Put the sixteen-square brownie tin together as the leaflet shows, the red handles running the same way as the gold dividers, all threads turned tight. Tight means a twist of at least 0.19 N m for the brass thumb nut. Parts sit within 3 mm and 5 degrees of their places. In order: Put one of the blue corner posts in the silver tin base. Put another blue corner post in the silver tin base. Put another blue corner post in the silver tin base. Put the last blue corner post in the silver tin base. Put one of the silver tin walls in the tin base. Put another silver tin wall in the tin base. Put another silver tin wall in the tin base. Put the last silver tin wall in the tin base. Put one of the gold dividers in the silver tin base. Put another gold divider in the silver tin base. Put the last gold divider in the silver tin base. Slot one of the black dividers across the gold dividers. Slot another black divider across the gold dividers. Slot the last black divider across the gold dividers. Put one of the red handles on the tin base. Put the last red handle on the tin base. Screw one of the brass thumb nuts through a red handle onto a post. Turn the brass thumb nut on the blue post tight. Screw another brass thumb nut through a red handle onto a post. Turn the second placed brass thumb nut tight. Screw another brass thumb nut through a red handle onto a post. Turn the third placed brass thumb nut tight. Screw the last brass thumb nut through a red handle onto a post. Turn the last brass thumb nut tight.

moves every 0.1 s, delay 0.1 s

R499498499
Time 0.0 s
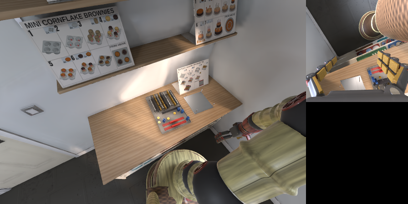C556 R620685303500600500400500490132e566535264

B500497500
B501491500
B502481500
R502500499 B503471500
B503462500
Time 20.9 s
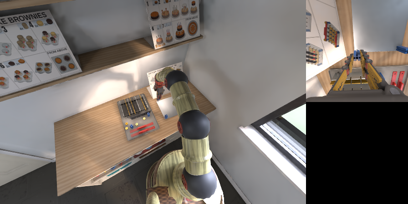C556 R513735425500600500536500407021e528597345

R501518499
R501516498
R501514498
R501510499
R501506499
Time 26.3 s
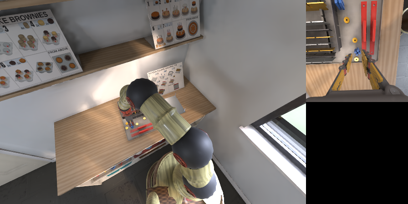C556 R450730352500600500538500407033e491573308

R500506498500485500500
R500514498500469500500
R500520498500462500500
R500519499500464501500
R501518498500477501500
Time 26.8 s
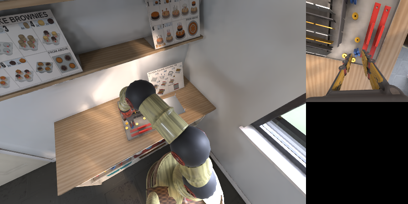C556 R450736352500600500572500431033e489579310

R501516498
R501513498
R501510499501500500478
R501505499
R501501499
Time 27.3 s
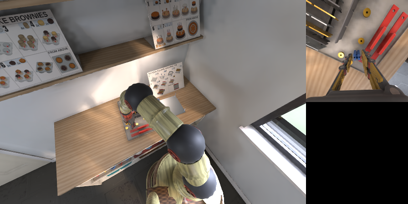C556 R450744351500600500581500441033e487584312

hold
hold
hold
hold
hold
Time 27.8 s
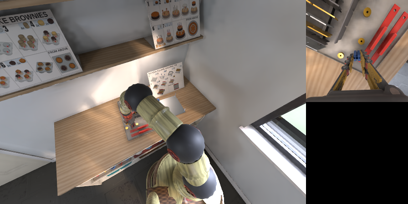C556 R450745351500600500581500441021e487584312

hold
hold
R501488499
R501477499
R501467499
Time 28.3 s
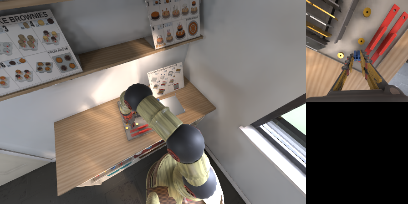C556 R450742351500600501581501441021e488580310

R502463498
R501460499
R504460501499501500500
R522466506499503500500
R542472513499504500500
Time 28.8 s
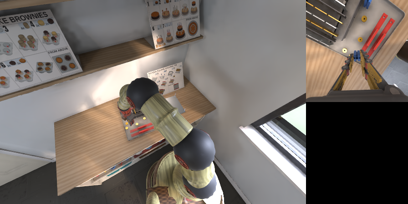C556 R451723352499600500580501441021e496567306

R558483519499506500500
R565491522500507499500
R568497521500507499500
R567498521501508499500
R567499521501509499500
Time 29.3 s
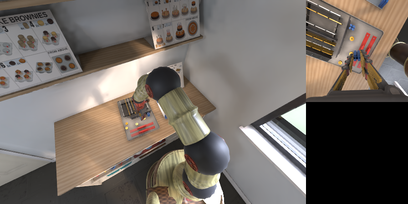C556 R481717362498600500573501432021e513561310

R567499522501509499500
R568499522500509498500
R569499522500510498500
R568499522500510499500
R568499522500510499500
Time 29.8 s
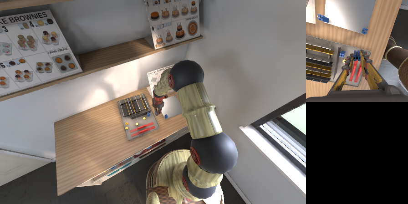C556 R515717374499600500561500420021e532561316

R568499522501510499500
R568499522501509498500
R568499521500509498500
R568499522500509499500
R568501523501508499500
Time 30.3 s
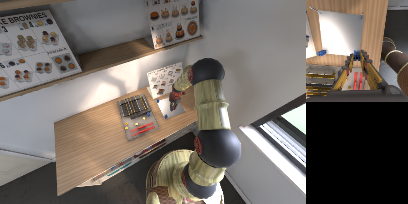C556 R549717385499600499546500411021e550565322

R566504521501507499500
R557509518501505499500
R545514514500504499500
R527516508
R511514504501501498500
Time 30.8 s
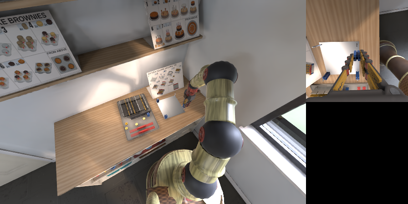C556 R578723395499600499537500407021e564573328

R502508501
hold
R499498499
hold
hold
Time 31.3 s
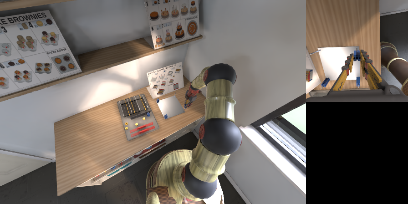C556 R580726395500600500537500407021e564575329

hold
R498498499
R497499499
hold
R499498499
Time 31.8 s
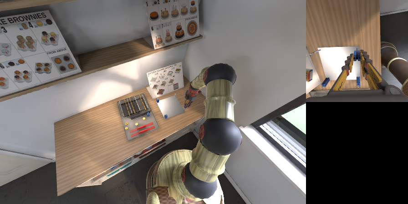C556 R579726395500600500537500407021e564575329

hold
hold
R500500499
R499501499
R499503499
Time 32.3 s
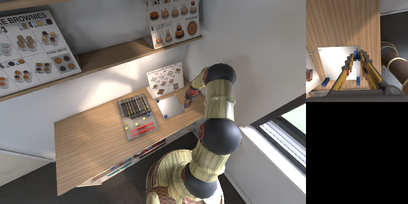C556 R579726396500600500537500407021e564575329

R499503499
R500503498
R500503499
R499503499
R499503499
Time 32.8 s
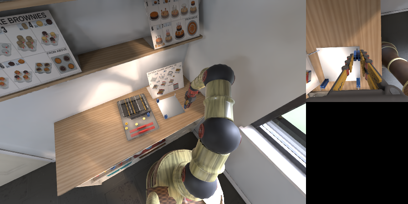C556 R579729395500600500537500407021e564577330

R499503499
R499503499
R499503499
R499503499
R499502499
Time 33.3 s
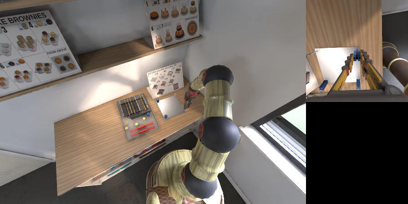C556 R579731396500600500537500407021e564579332

hold
R500499499
hold
hold
R499505499
R499512499
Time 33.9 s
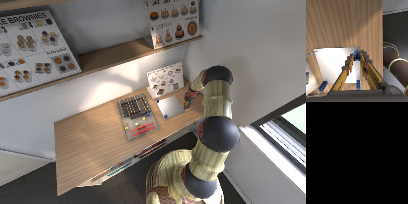C556 R579733396500600500537500407021e565580332

R499517499
R500517499
R500516499
R499514499
R499510499
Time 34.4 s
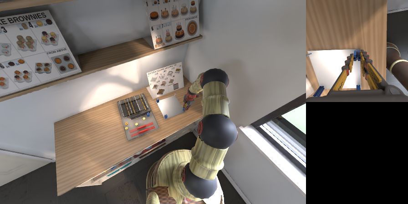C556 R579743395500600500537500407021e565587335

R499506499
hold
hold
R499499499500500500512
hold
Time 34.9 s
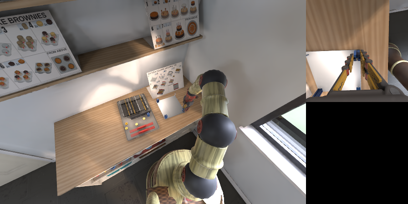C556 R579745395500600500537500407021e565588336

hold
hold
hold
hold
hold
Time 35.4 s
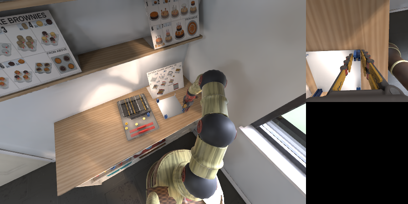C556 R579745395500600500537500407033e565589336

hold
hold
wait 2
R500488499
R500477499
R500466499501502500500
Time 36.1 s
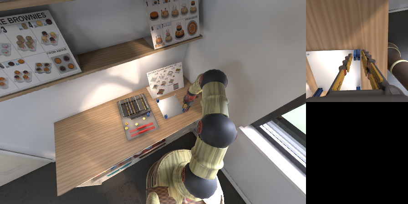C556 R579741395500600500537500407033e565585334

R496462497500504500500
R479462496500510500500
R459468493499517500500
R441480490499524500500
R432490489500529500500
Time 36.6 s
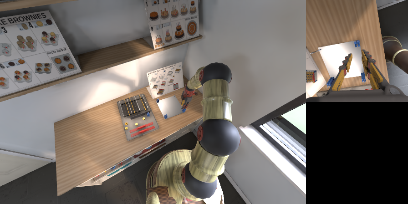C556 R564725393500600501514501401033e555572328

R429497488500533501500
R430499488500535501500
R430499488499537501500
R430499488500538501500
R430499489500537501500
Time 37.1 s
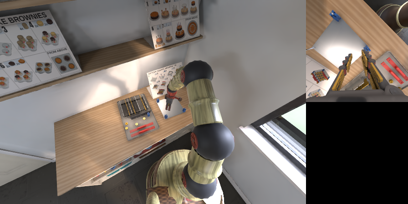C556 R528724388501600501452501412033e536569325

R430500488500536501500
R430501489500533502500
R433504489500530502500
R444512490500524502500
R457519492500518501500
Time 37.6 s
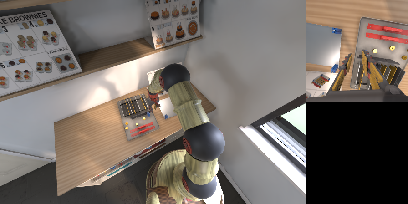C556 R494727383501600500413501451033e517572324

R476520495500511501500
R492516498500506501500
R501508499
R502502499
R501499499500500501500
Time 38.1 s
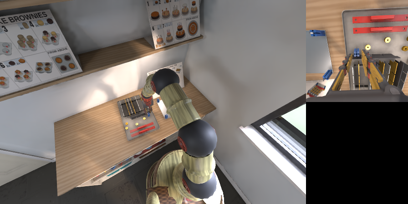C556 R488734381501600500408501462033e512577325

hold
hold
hold
hold
R502498498
R503498498
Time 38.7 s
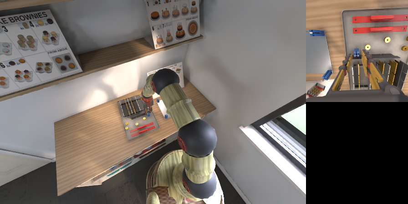C556 R488734382500600500408500462033e512578325

hold
hold
hold
R502510499
R503522498
